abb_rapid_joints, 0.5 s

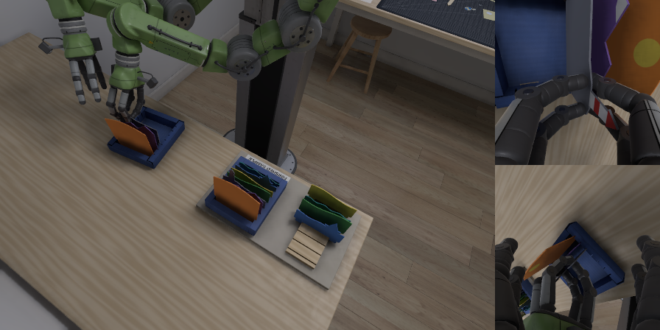R joints 24 -24 72 74 153 142 -117, 487 -258 979, 31 35 -88, -56 -68 -47, 126, tips 19 -74 147, 18 74 147, -18 74 147, -18 -74 147. L joints -54 17 25 73 112 129 10, 463 -176 915, 40 7 -91, 90 13 41, 0, tips 18 17 147, 18 3 140, -18 3 141, -18 17 146. Torso joints 728. Base. Camera 811 417 1574, -50 -26 -82, -54 84 6
T_ROB_R: MoveAbsJ [24.0,-24.1,71.5,74.2,152.5,142.2,-117.3], vmax, fine, tool0;
T_ROB_R: g_MoveTo 126.1;
T_ROB_R: Set_thumb [18.9,-74.2,147.1];
T_ROB_R: Set_index [18.4,73.6,146.9];
T_ROB_R: Set_middle [-18.4,74.4,146.9];
T_ROB_R: Set_ring [-18.4,-74.0,146.6];
T_ROB_L: MoveAbsJ [-54.2,16.9,24.8,72.9,111.8,128.5,9.5], vmax, fine, tool0;
T_ROB_L: g_MoveTo 0.0;
T_ROB_L: Set_thumb [17.7,16.5,146.8];
T_ROB_L: Set_index [18.4,3.4,139.8];
T_ROB_L: Set_middle [-18.4,3.0,140.6];
T_ROB_L: Set_ring [-18.4,16.8,146.4];
Set_torso [727.5];
Set_base [0.0,0.0,0.0];

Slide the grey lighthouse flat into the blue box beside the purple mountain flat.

T_ROB_R: Set_thumb [18.8,-74.1,147.2];
T_ROB_R: Set_index [18.4,73.6,147.1];
T_ROB_R: Set_middle [-18.4,74.3,146.9];
T_ROB_R: Set_ring [-18.4,-74.6,146.9];
T_ROB_L: MoveAbsJ [-54.2,16.8,24.1,73.1,112.6,127.4,10.5], vmax, fine, tool0;
T_ROB_L: g_MoveTo 0.5;
T_ROB_L: Set_thumb [17.5,13.9,146.0];
T_ROB_L: Set_index [18.4,5.6,138.6];
T_ROB_L: Set_middle [-18.4,4.7,139.5];
T_ROB_L: Set_ring [-18.4,13.3,145.1];
Set_base [-0.1,0.0,0.0];
